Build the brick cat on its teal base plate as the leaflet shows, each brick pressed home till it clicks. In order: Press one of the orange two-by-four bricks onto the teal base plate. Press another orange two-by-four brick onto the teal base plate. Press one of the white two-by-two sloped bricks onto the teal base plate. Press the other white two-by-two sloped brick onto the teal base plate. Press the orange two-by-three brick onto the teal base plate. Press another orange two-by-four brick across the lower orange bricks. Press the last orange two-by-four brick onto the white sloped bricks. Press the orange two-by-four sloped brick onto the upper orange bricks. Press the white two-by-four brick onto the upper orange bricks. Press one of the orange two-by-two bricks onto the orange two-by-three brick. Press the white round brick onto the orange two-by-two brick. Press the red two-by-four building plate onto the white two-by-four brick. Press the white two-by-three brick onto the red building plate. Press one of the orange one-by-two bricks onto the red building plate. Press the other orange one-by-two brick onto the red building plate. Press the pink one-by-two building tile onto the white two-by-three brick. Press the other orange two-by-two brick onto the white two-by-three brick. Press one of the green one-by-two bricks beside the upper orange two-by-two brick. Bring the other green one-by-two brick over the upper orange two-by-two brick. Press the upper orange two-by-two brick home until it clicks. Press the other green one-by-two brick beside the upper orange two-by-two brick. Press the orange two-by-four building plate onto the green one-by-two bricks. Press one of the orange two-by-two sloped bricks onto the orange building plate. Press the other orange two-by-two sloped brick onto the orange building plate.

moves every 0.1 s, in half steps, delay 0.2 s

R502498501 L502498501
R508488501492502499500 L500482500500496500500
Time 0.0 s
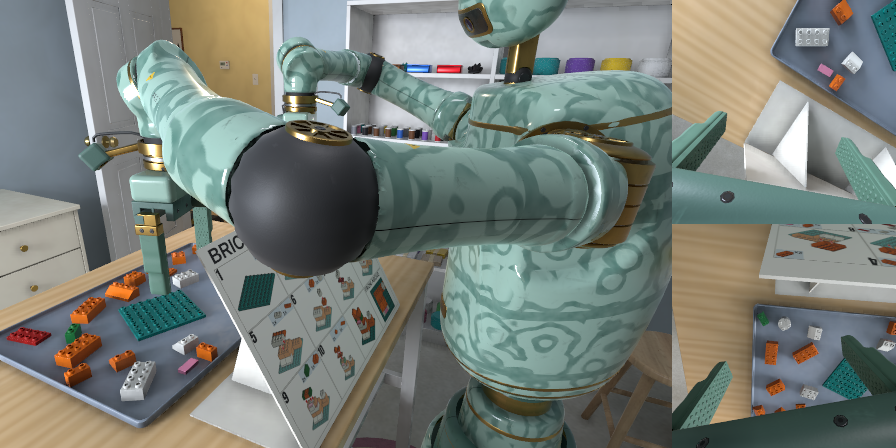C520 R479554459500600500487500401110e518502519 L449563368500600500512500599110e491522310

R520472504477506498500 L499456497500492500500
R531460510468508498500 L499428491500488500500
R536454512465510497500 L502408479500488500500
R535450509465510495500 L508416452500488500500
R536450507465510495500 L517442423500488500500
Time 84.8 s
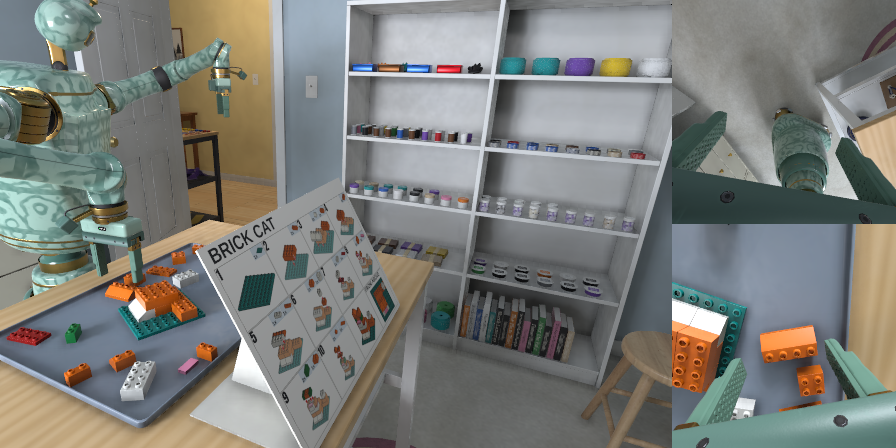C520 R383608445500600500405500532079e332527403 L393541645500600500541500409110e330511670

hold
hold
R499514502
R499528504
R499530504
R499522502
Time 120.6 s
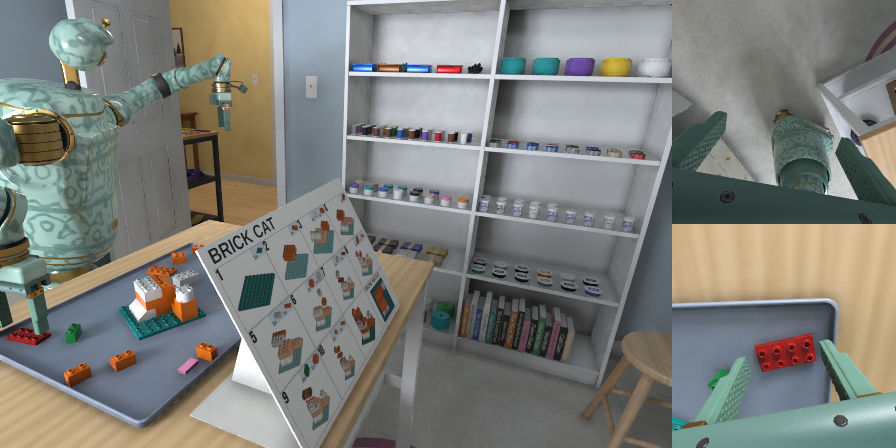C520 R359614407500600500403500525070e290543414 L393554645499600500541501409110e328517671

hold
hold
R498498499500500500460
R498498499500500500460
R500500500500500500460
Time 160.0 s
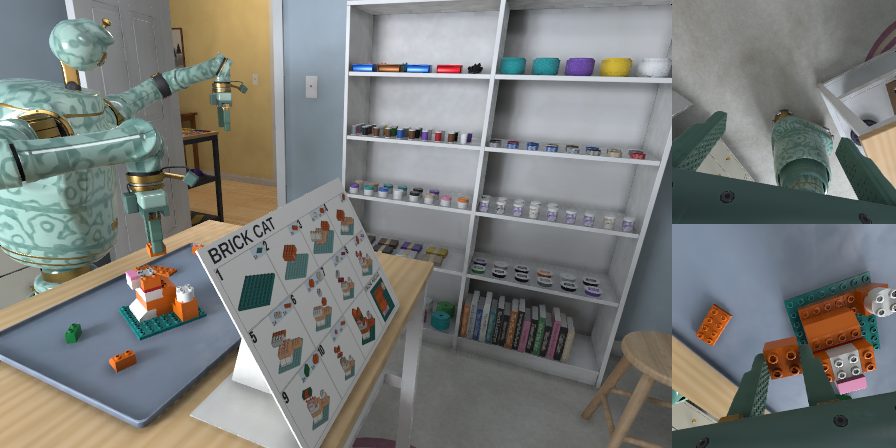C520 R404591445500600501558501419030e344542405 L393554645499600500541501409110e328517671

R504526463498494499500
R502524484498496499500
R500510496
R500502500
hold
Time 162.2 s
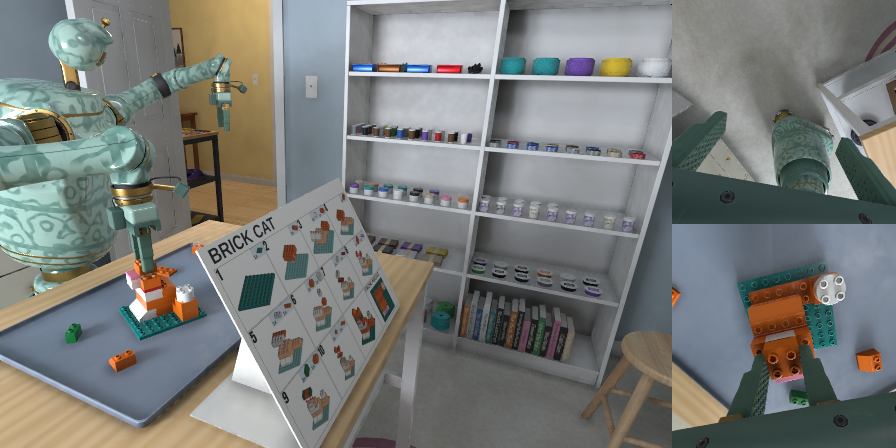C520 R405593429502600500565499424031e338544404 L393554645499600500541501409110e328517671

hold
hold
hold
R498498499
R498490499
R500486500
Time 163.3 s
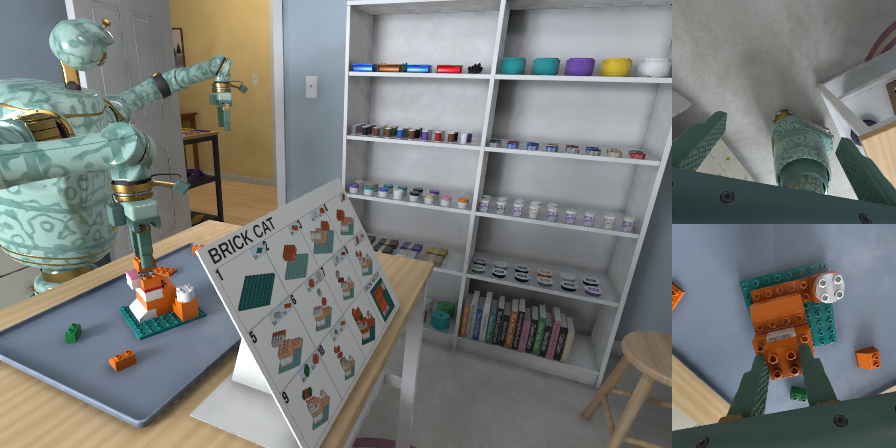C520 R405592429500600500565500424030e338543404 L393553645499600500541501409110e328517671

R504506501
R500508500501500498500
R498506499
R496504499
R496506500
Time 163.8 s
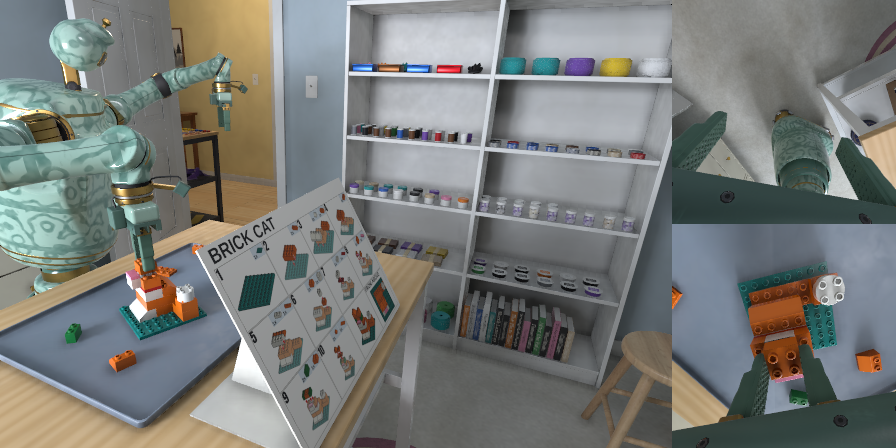C520 R405593429502600501565500424030e338544404 L393554645499600500541501409110e328517671

R497512501
R497518501
R498524499
R498528499
hold
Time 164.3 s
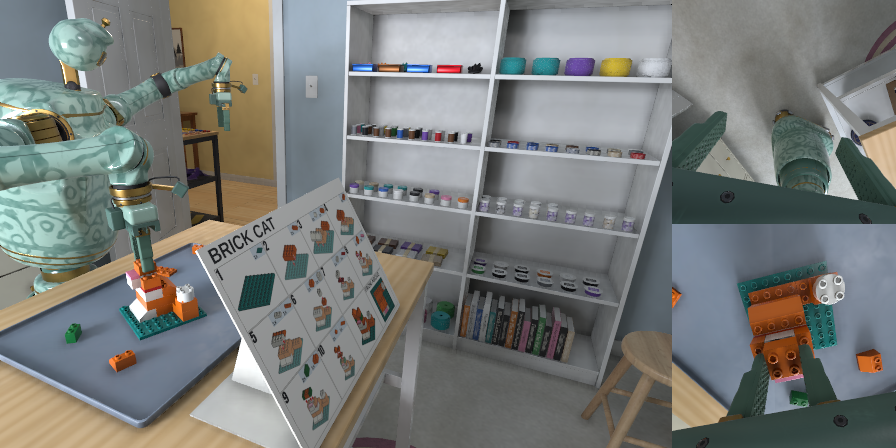C520 R405593429503600501565499424031e337544404 L393553645499600500541501409110e328517671

R498526499
R498518499
R497510501
R497508501
hold
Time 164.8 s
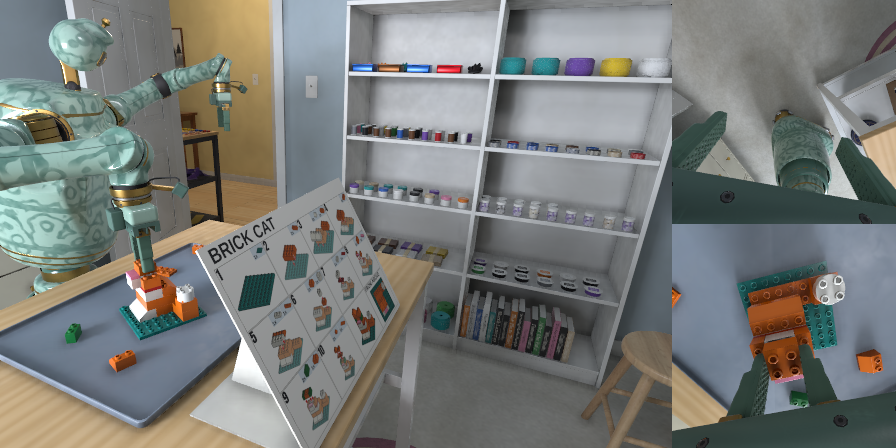C520 R405594429502600501565499424031e337544404 L393554645499600500541501409110e328517671

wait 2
R500502500
R500500500502500501510
R500500500500500500507
R500496500500500500500
R497480501
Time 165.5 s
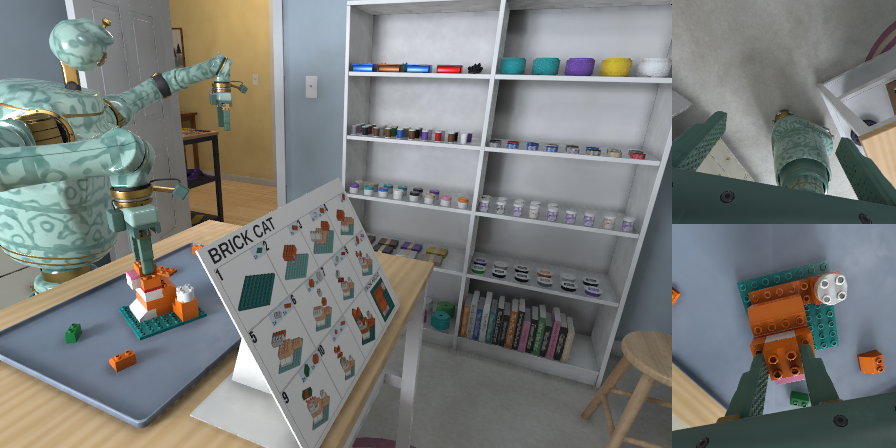C520 R405594429502600501565500424041e337544404 L393553645499600500541501409110e328517671

R497466501
R500474500
R500490500
R500500500499500502500
R498500499499500504500
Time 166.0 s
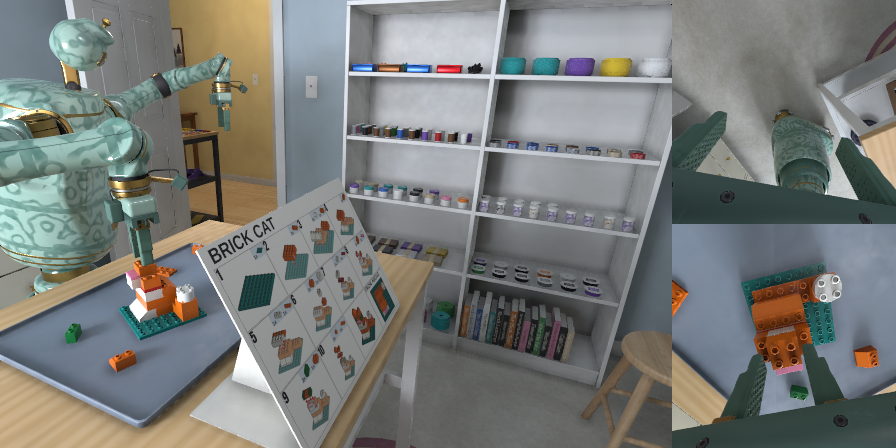C520 R405590429502600501565500424038e338543404 L393553645499600500541501409110e328517671

hold
R501498498
hold
R500500500498500499474
hold
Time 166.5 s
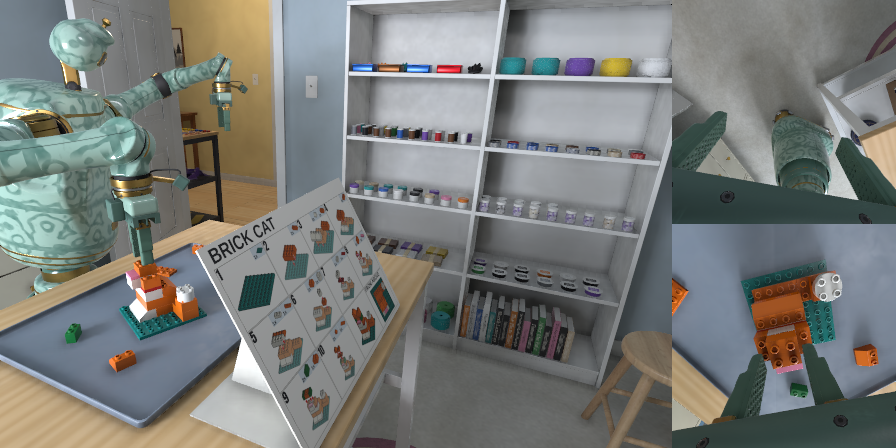C520 R405589429500600501565501424038e339543404 L393553645499600500541501409110e328517671

R500500500500500500500
hold
R498500499
R498504499
R498508499
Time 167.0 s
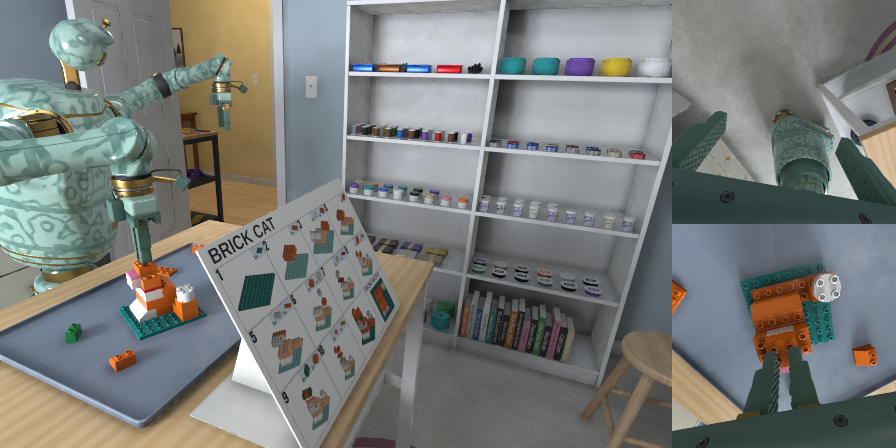C520 R405590429500600500565500424012e339543404 L393553645499600500541501409110e328517671

R499514502
R497518501
R500522500
R498524499
hold
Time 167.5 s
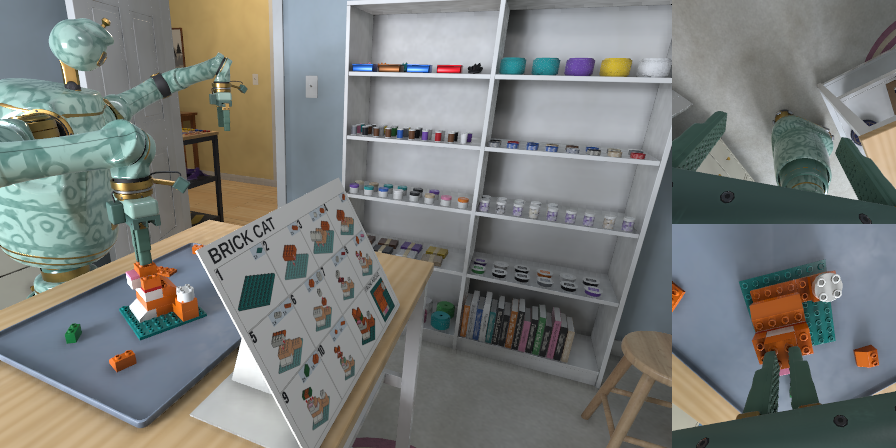C520 R405591429501600500565500424012e338543404 L393553645499600500541501409110e328517671

R498516499
R498500499
R500490500499500502524
R499484502500500500500
R497486501
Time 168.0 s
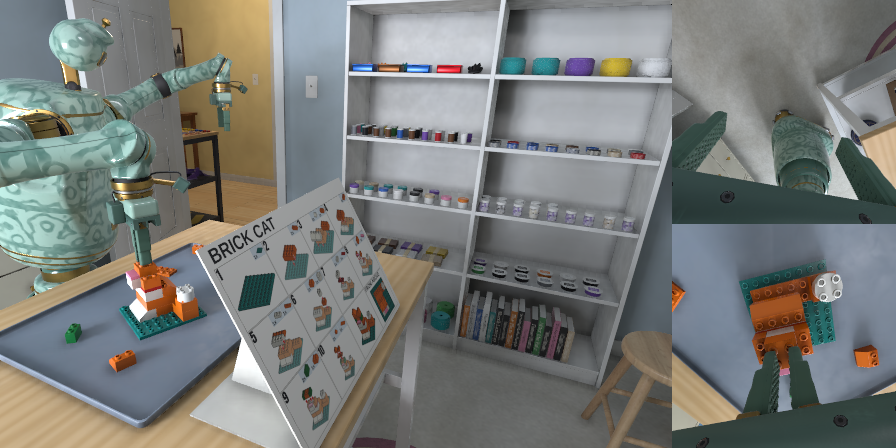C520 R405591429500600500565500424012e339543404 L393554645499600500541501409110e328517671

hold
hold
R500498500
hold
hold
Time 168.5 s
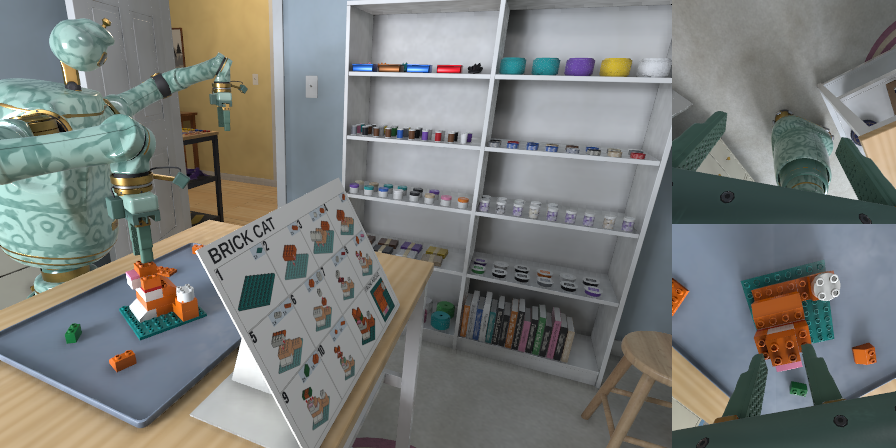C520 R405589429500600500565500424036e339542404 L393553645499600500541501409110e328517671

hold
R485488488500508500512e484510496
R467482474500518500500e464514494
R446504457500526500500e438520495
R432534443500528500500
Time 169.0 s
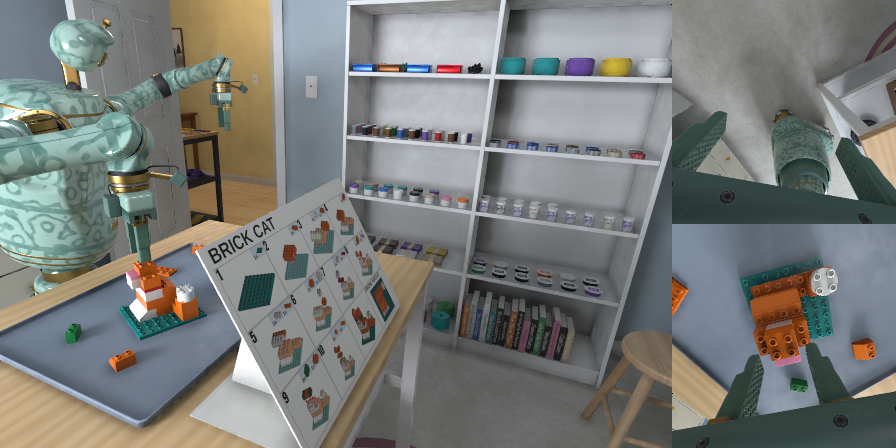C520 R403587427500600500562500421048e338543404 L393554645499600500541501409110e328517671

R426552437500530500500
R425556439500530500500
R430560443500530500500e419528516
R438566450497530501500
R460566465497524501500
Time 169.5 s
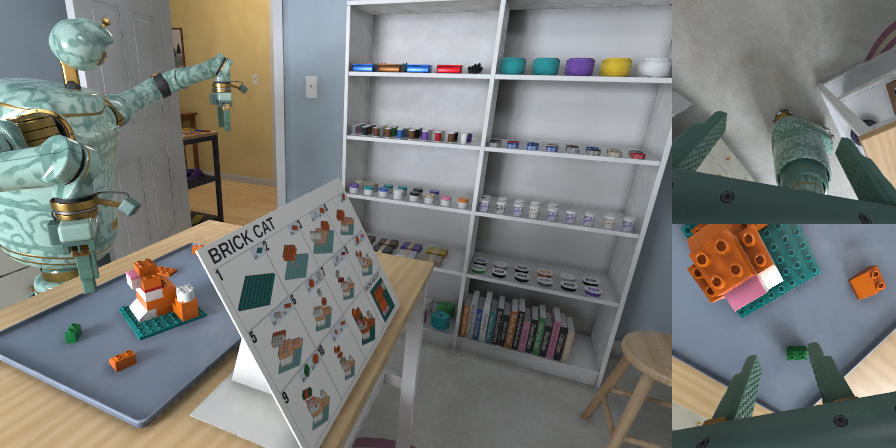C520 R386597413500600501539501408048e317548404 L393554645499600500541501409110e328517671

R478556481500518500500
R490534492500512500500
hold
hold
hold
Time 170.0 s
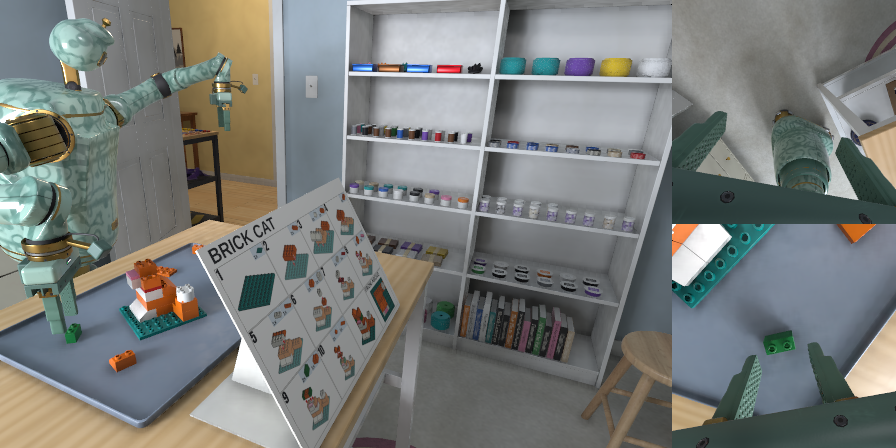C520 R378611407500600501523501403048e306554407 L393553645499600500541501409110e328517671

R502512505e500510500
R503526508500498500500e504514500
R502528505e505514504
R500522500
hold
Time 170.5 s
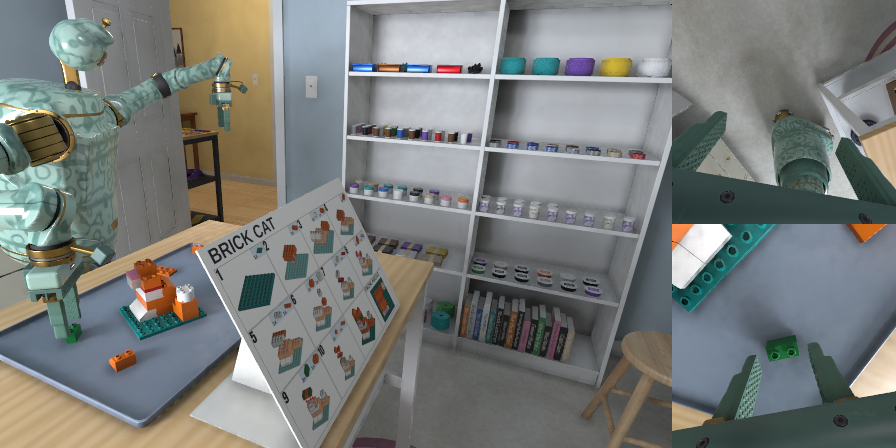C520 R378614408500600500523500403048e307555408 L393554645499600500541501409110e328517671

hold
R500500500
R500500500500500500460
R500500500500500500460
R500498500500500500469
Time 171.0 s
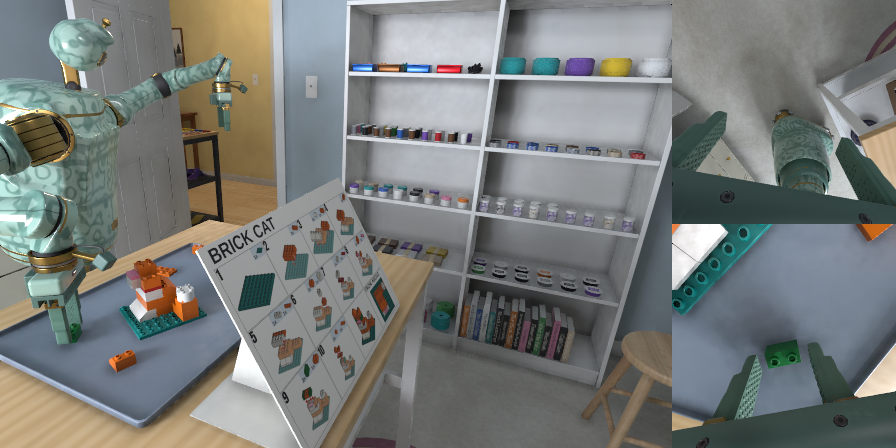C520 R378617408500600500523500403048e307557408 L393554645499600500541501409110e328517671

hold
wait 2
R499476502500504500500
R499450502500510500500
R500436504500522500500
R504434506500534500500e506490496
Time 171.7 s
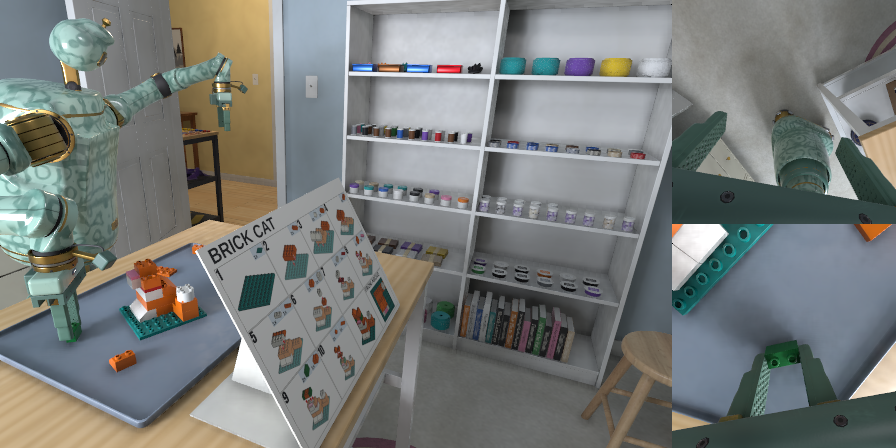C520 R379615408500600500522500403030e307556408 L393554645499600500541501409110e328517671

R511436515500540500500e515496495
R518442524500540500500e524496492
R524450533500538500500
R530456539500538500500
R534460545500540500500
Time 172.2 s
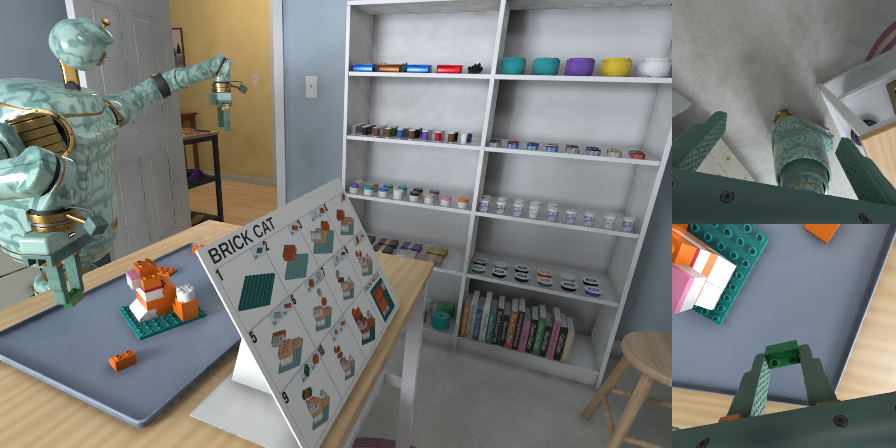C520 R381598411500600500494500400030e310553406 L393554645499600500541501409110e328517671

R535464548503540499500
R536466546503540499500
R536468546500538500500
R537470549500538500500
R536478551501540498500
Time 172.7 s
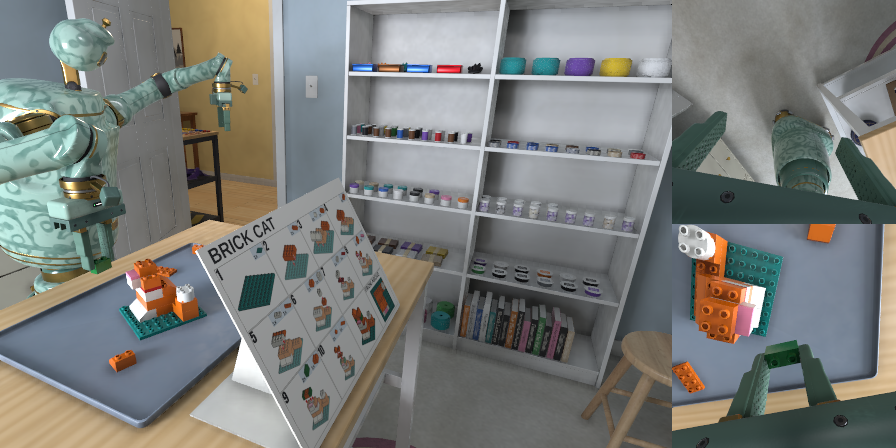C520 R390588422500600500459500409030e322551404 L393554645499600500541501409110e328517671

R534500545501540498500
R529522537500538500500
R517538522501528498500
R505544508501518498500
R499530502
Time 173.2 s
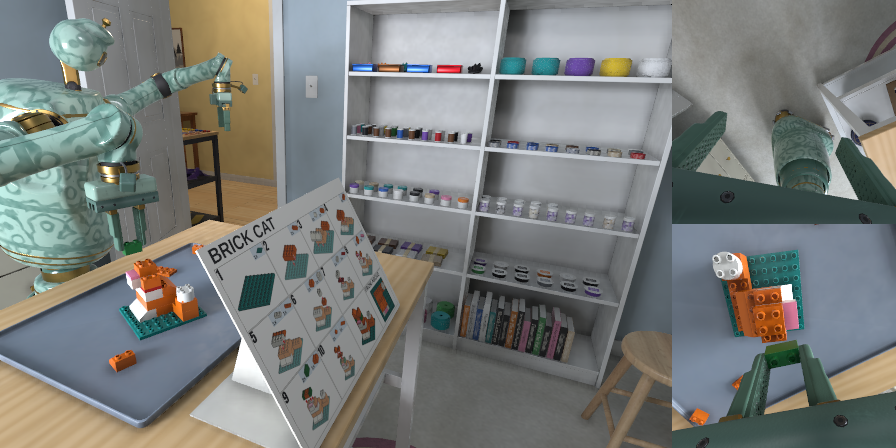C520 R399586434500600499429499429030e336547404 L393554645499600500541501409110e328517671

hold
hold
hold
R504500495502500501500
R507502494
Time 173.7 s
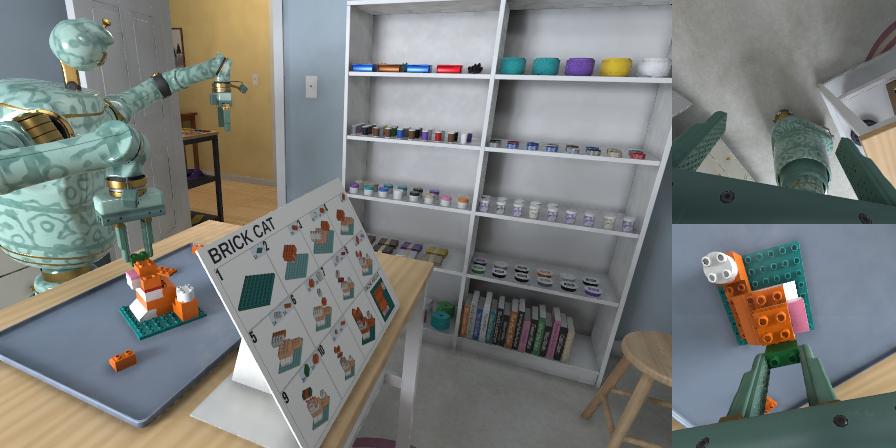C520 R400592435500600500424500435030e336548404 L393554645499600500541501409110e328517671

R506504496
R503506499
R500506500
R498506499
R498508499
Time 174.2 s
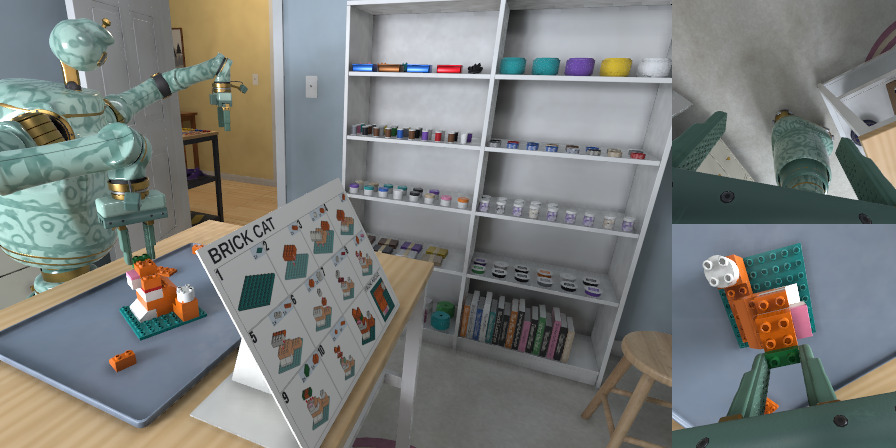C520 R401593435500600501424500435030e337548404 L393554645499600500541501409110e328517671

R498510499
R498510499
R498510499499500502500
hold
hold
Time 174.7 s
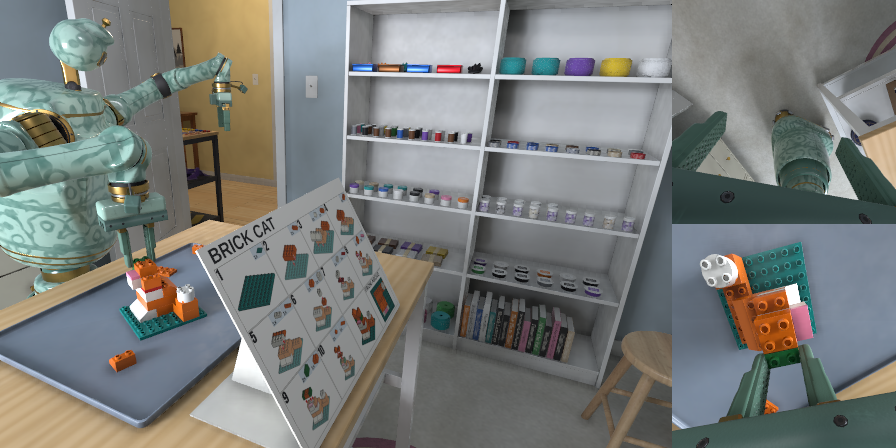C520 R401594435500600500424501435030e336548404 L393554645499600500541501409110e328517671

R498504499
R498500499
hold
hold
R498500499500500500510
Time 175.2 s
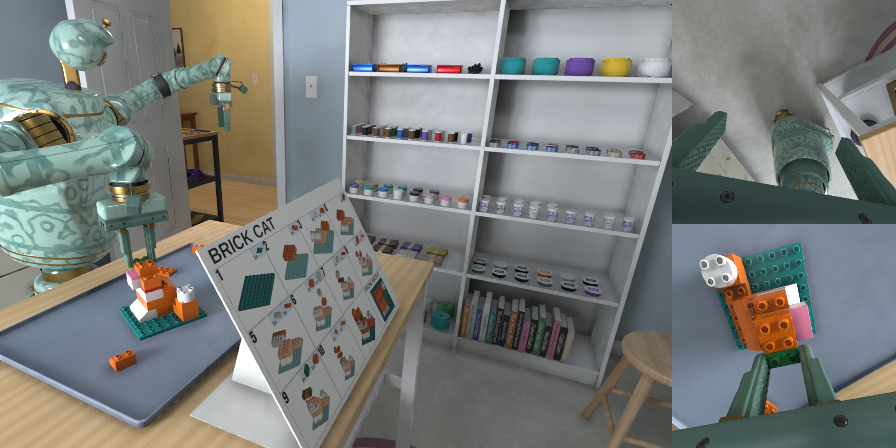C520 R401594435499600500424500435030e337548404 L393554645499600500541501409110e328517671

R500500500500500500507
hold
R500498500
R500494500
R504474501500502500500
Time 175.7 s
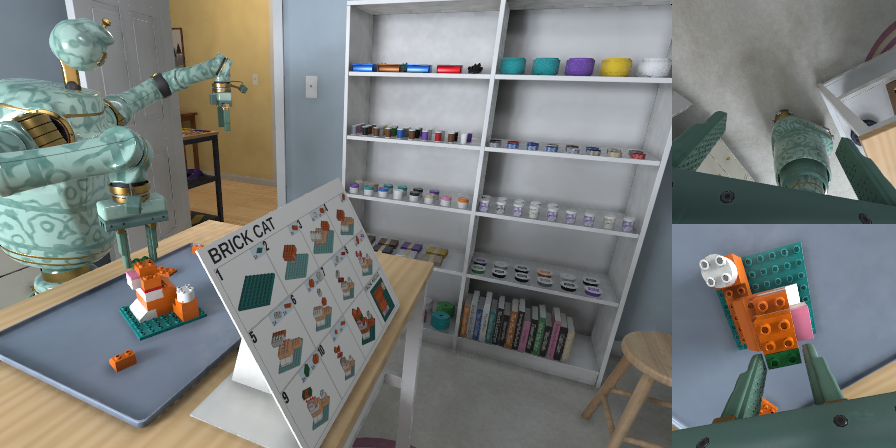C520 R401594435499600500424500435037e337548404 L393553645499600500541501409110e328517671

R516454508500504500500
R546462524500510500500
R576484541500516500500
R593508547500520500500
R595524548501520498500
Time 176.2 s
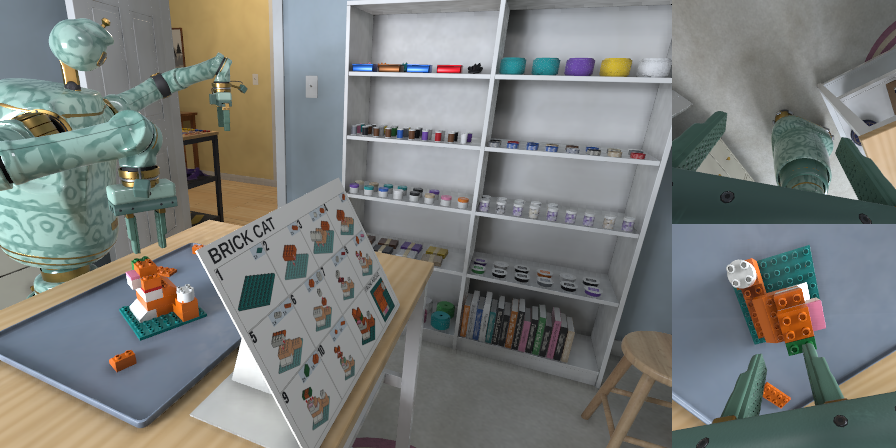C520 R408587438499600500421500439037e343544405 L393553645499600500541501409110e328517671

R594532550501520498500e592462538
R594534550501520498500
R597532549501520498500
R594534550501520498500
R594534550501520496500
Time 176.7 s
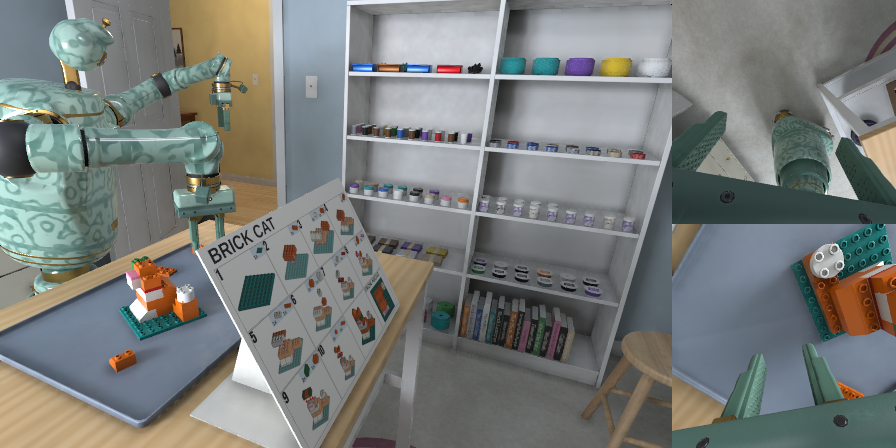C520 R430593449499600500412499453037e368534414 L393553645499600501541501409110e328517671

R594534550501520496500
R594534550501520498500
R593534549499520497500
R593534547499520497500
R588534545501520498500
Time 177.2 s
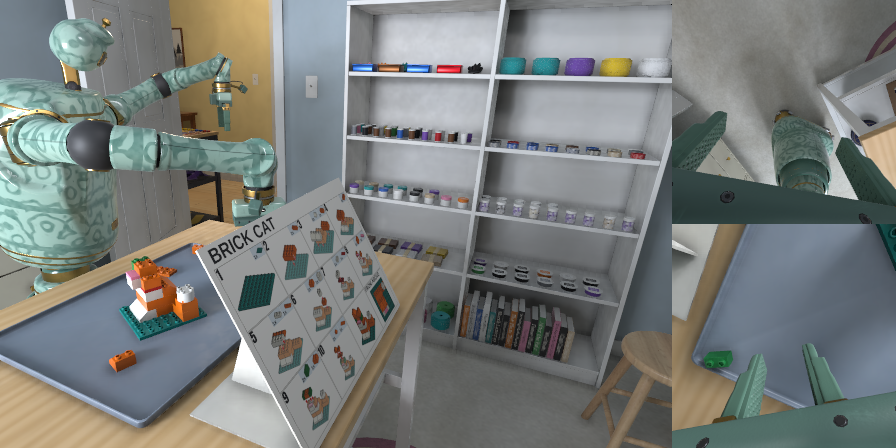C520 R455601461499600500405499470037e391536434 L393553645499600501541501409110e328517671

R572536537501516498500
R552534527499512497500
R527522513499508497500
hold
R503500497
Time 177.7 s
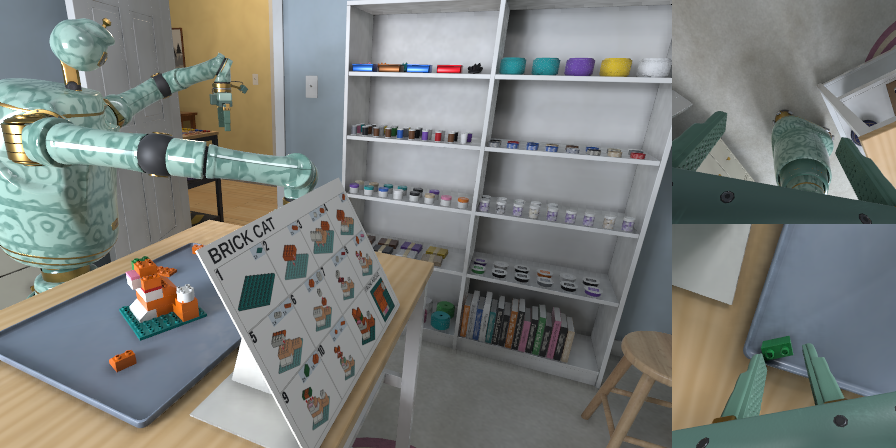C520 R476610471499600500401499485037e405545464 L393554645499600501541501409110e328517671

hold
hold
R501510496
R500522494500498500500
R500524496
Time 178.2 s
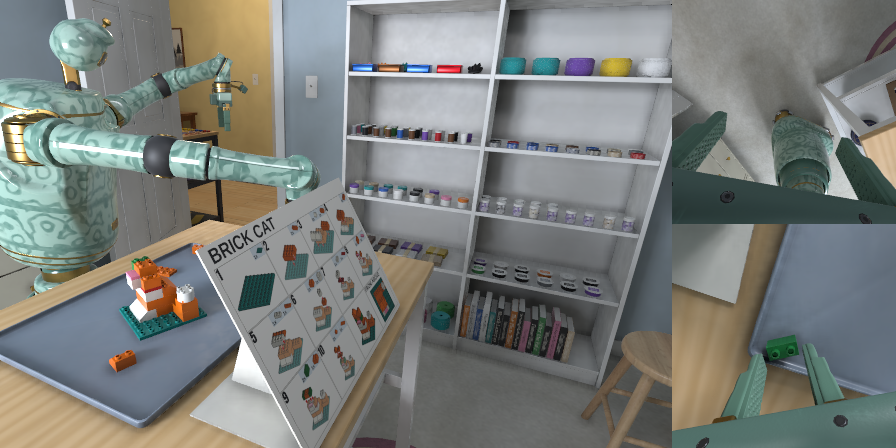C520 R478611471500600500401500486037e406547468 L393554645499600500541501409110e328517671

R500518500
R500510500
hold
hold
R498502499500500500463
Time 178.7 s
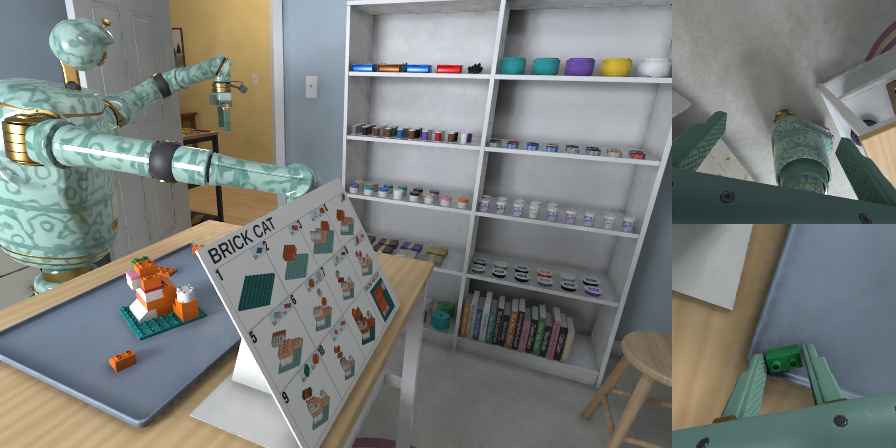C520 R478615471500600500401500485037e406551473 L393553645499600500541501409110e328517671

hold
hold
hold
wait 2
R489486489499498502500
R479472481497496501500
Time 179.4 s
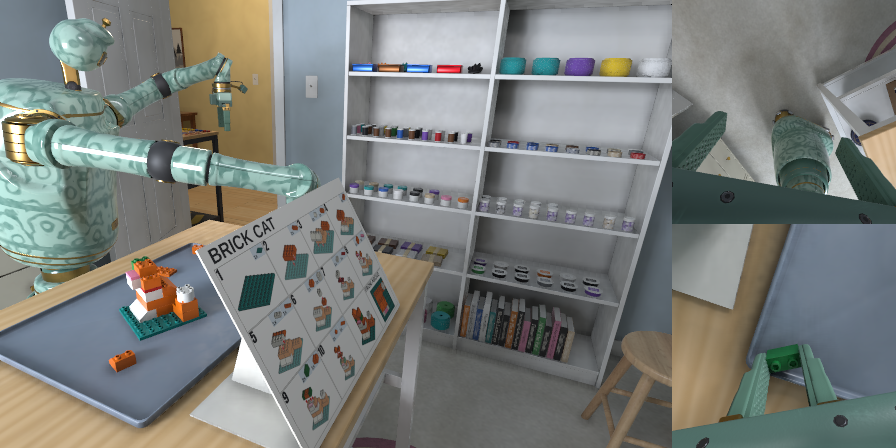C520 R478615471501600500401501485030e406550471 L393554645499600500541501409110e328517671

R464460471500492500500
R441454458501488498500
R425452445502484501500
R415452437502480501500
R411454435499480502500
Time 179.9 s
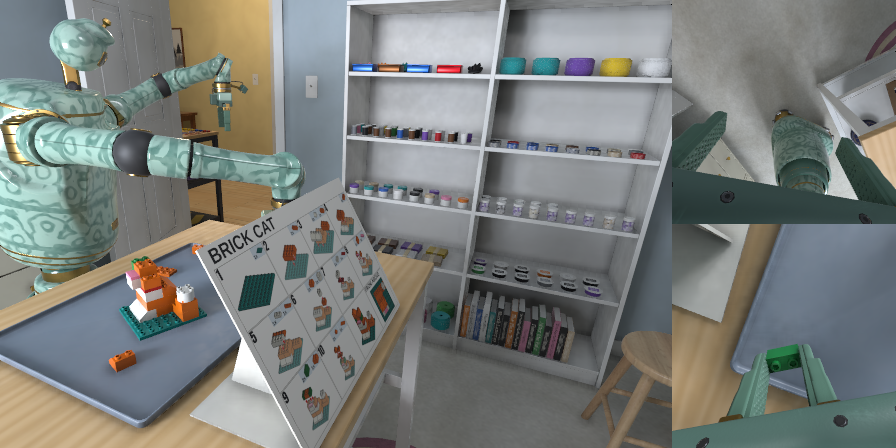C520 R468608464501600499402501479030e401542450 L393554645499600500541501409110e328517671

R410454435499480502500
R412454434499480502500
R412454434499480502500
R412456434499480502500
R412456434499480502500
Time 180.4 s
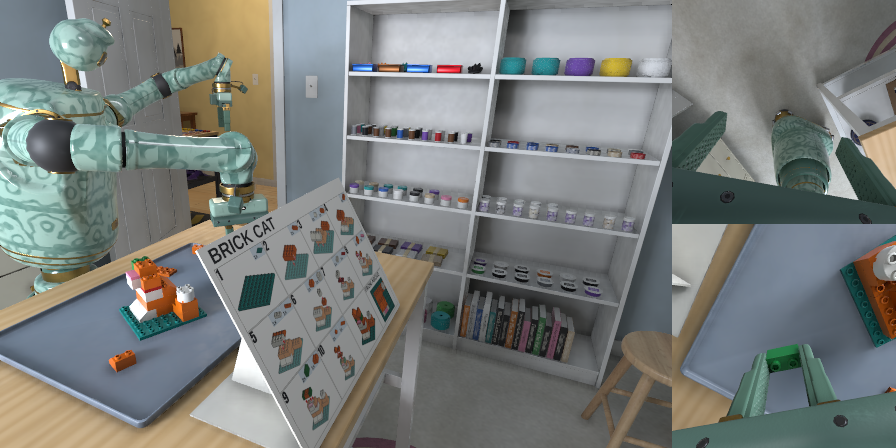C520 R448597449502600500407501463030e381535423 L393554645499600500541501409110e328517671

R410454435499480504500
R410454435499480504500
R413464436499480502500
R419488438499480502500
R430514449499482504500
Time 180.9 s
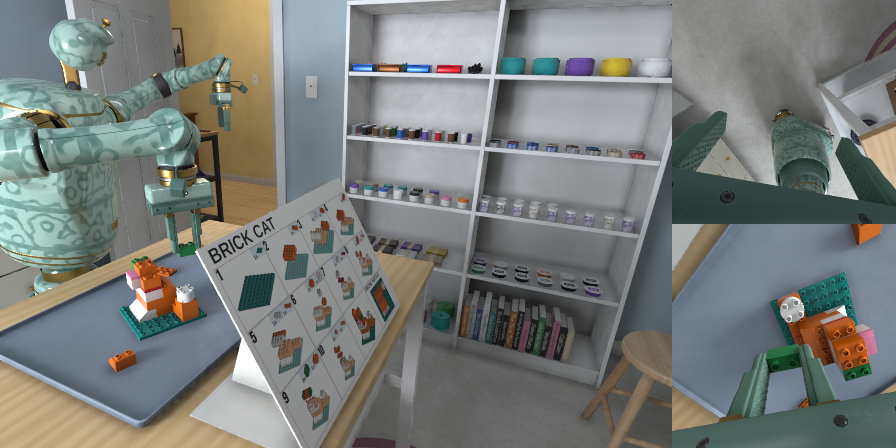C520 R422585432501600500417501445030e357538409 L393554645499600500541501409110e328517671

R459534469499488504500
R484540487499492502500
R497526497
R498508499
hold
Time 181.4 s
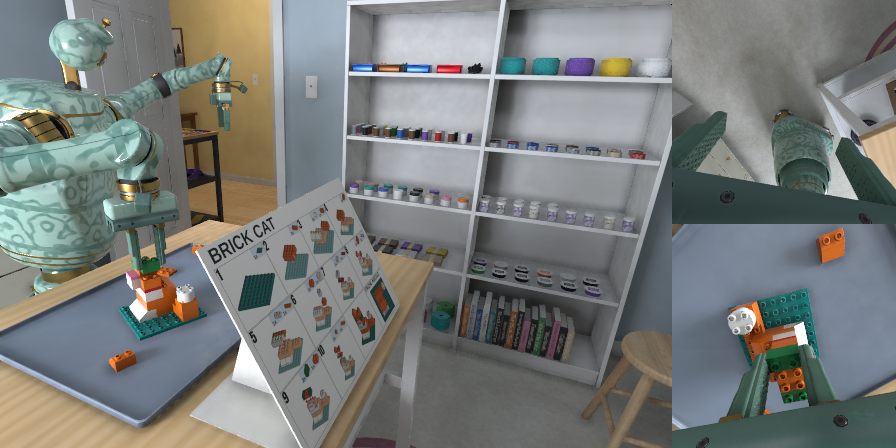C520 R411591423500600500424500435030e342545404 L393554645499600500541501409110e328517671

hold
R495502502501498503500
R489506506503498503500
hold
R497502503502500501500
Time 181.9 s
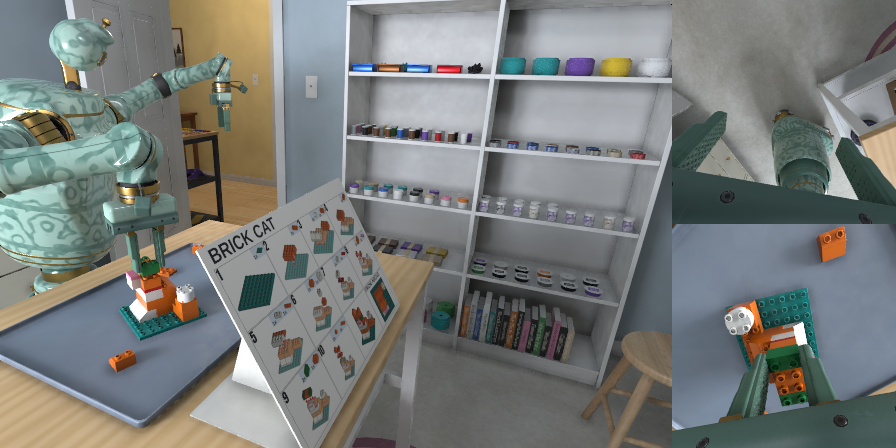C520 R410591423500600500424500435030e342546404 L393554645499600500541501409110e328517671

R499502502
R500504500
R498506499
R500508500
R500508500
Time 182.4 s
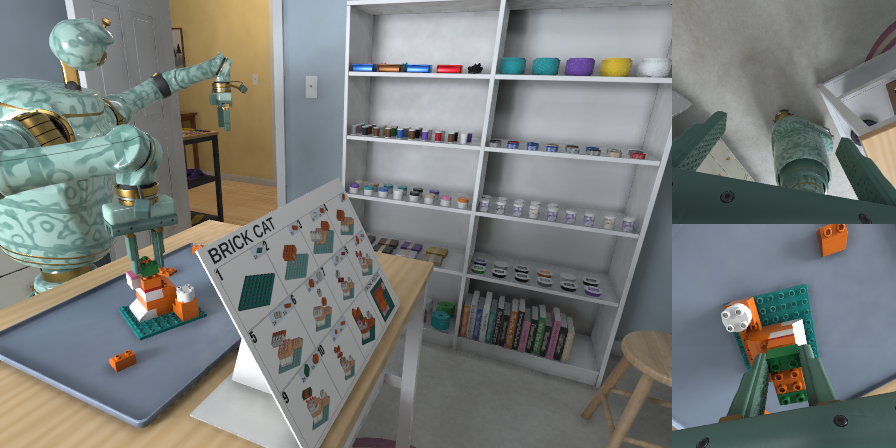C520 R409592424499600501425500434030e341546404 L393554645499600500541501409110e328517671

R498508499
R498510499e499508502
R498514499e504506501
Re502504501
R498512499
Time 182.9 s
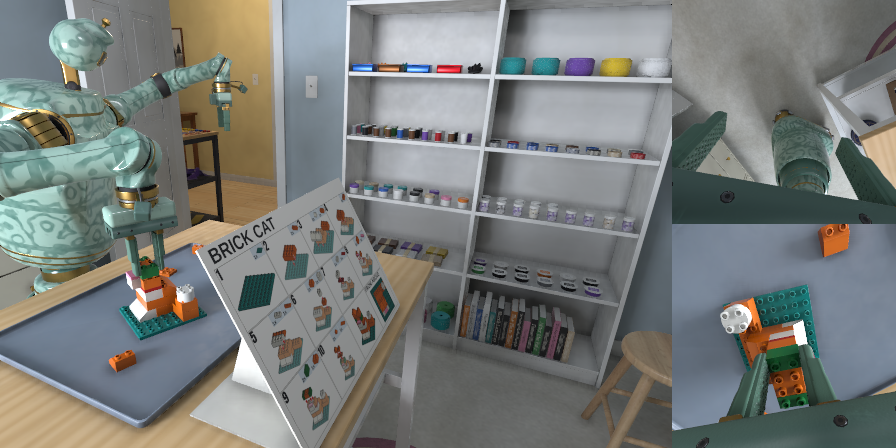C520 R409593424500600501425501434030e341547404 L393554645499600500541501409110e328517671

R498508499
R498504499
hold
hold
R498496499
R498488499
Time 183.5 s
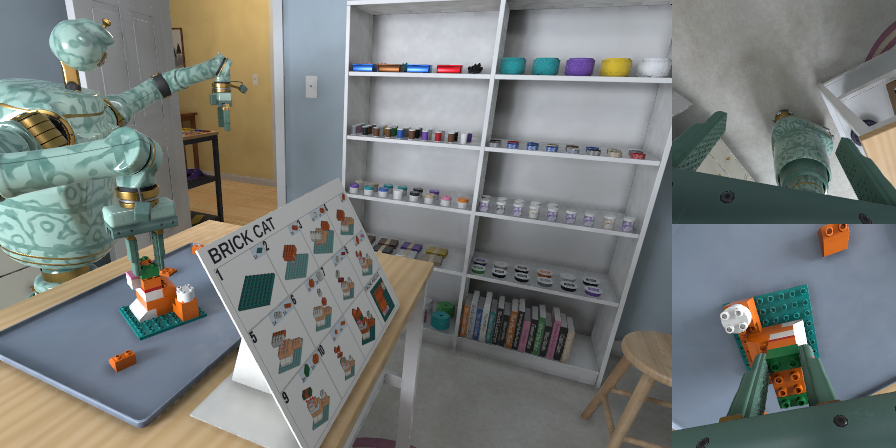C520 R409593424499600502425500434030e341547404 L393554645499600500541501409110e328517671

R500488500
hold
hold
hold
R499502502
R499504504501500503500
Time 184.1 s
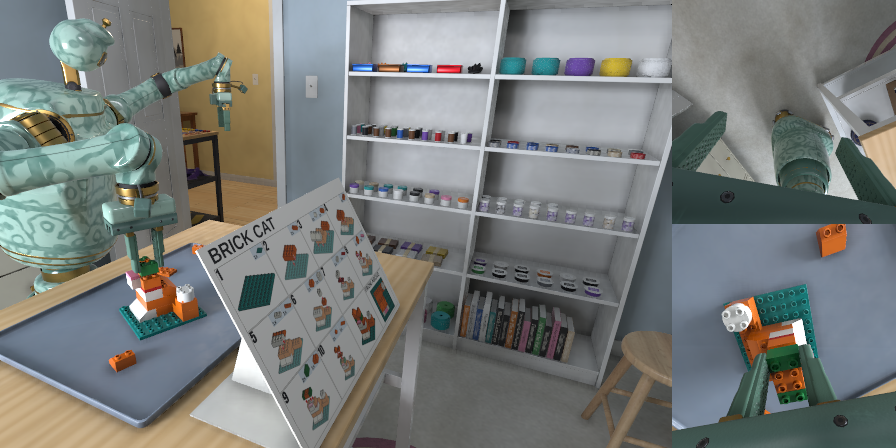C520 R409592424499600501425500434030e341546404 L393553645499600500541501409110e328517671

R499506504
R497508501
R497508501
R499504502
R500508500
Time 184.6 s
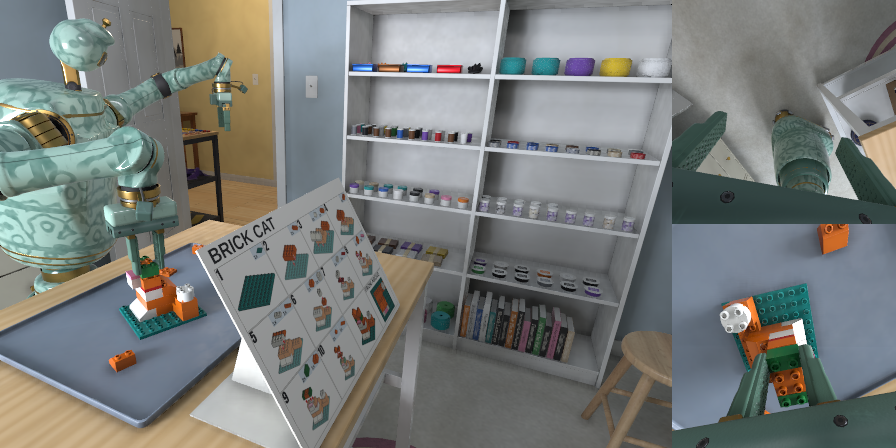C520 R409593425497600502425499434030e342546404 L393554645499600500541501409110e328517671

R498512499500500500500
R498516499
R498518499
hold
hold
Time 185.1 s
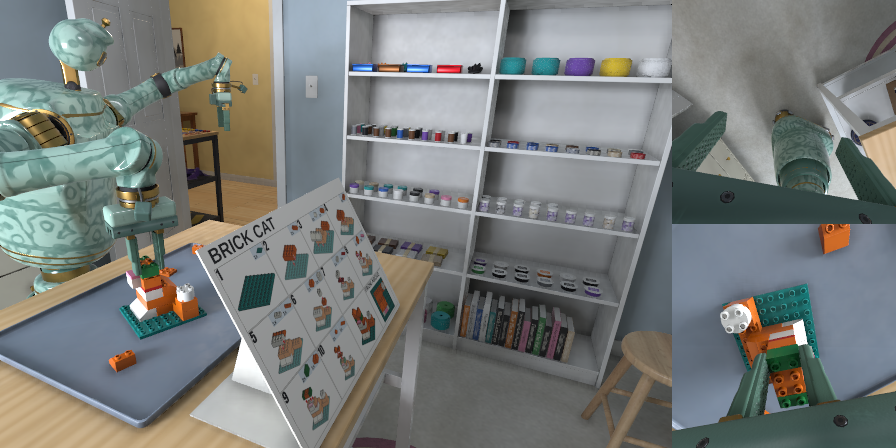C520 R409593425499600502424500435030e341546404 L393553645499600500541501409110e328517671

R498512499
R498510499
R498508499
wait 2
R498498499
R498488499
R500486500
hold
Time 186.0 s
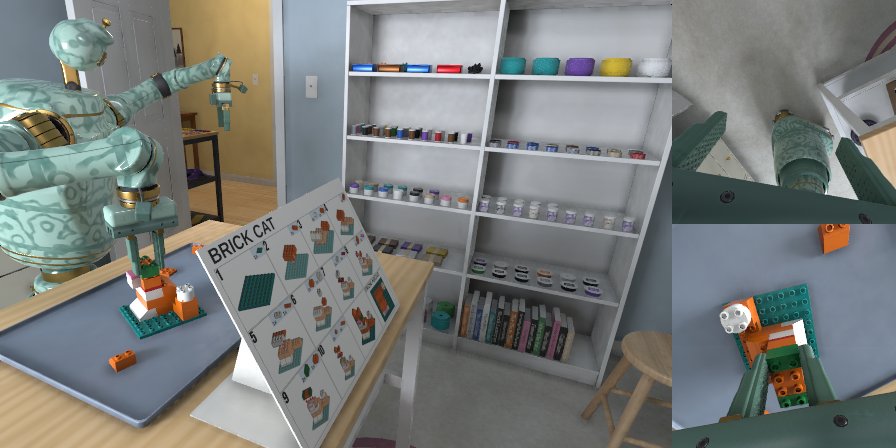C520 R409593425498600502424500434030e342546404 L393554645499600500541501409110e328517671

hold
hold
R499504502499500497500
R499506504
R497506503
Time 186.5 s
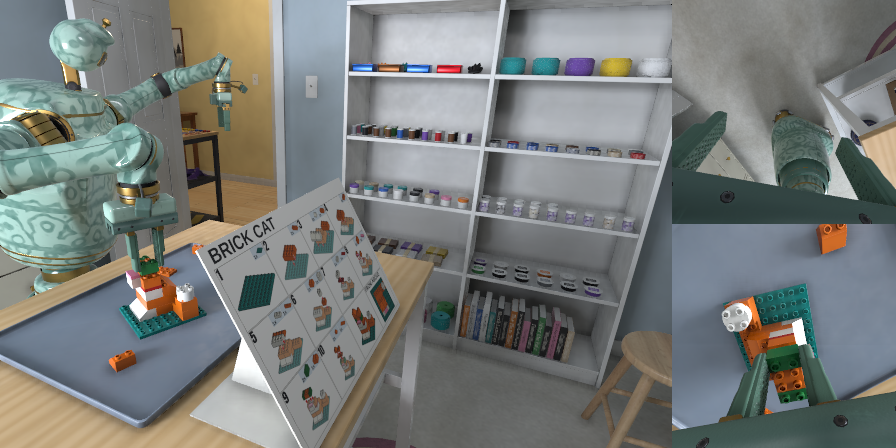C520 R409592425498600502425499434030e342546404 L393553645499600500541501409110e328517671

R497508501
R500506500
R500506500
R500508500
R498512499
